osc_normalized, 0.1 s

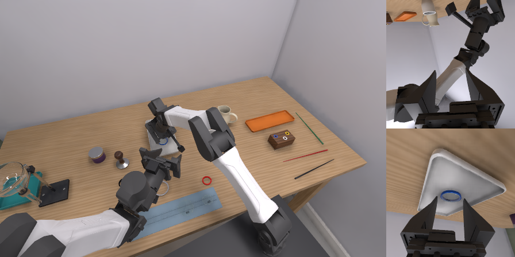R 635 -167 25, 52 11 -85, -24 97 -1, 60. L 399 -129 220, 71 -71 5, 71 71 3, 68. Camera 26 -35 747, 62 -30 -73, -43 -90 0

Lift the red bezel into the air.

[-0.104, -0.032, 0.123, -0.003, 0.012, -0.004, -0.53, 0.005, -0.002, 0.010, -0.007, -0.002, 0.005, -0.82]
